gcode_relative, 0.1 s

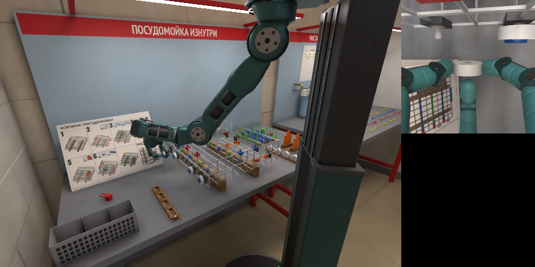R 542 -174 76, -10 -38 -92, -25 90 -35, 23, tips 0 -27 152, 22 13 152, -7 4 146. Base. Camera 111 631 505, 25 -91 -34, -97 -25 -4

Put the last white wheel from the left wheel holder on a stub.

G91 G1 X2.6 Y-12.3 Z-1.0 A-0.3 B-0.9 C0.2 S8.3
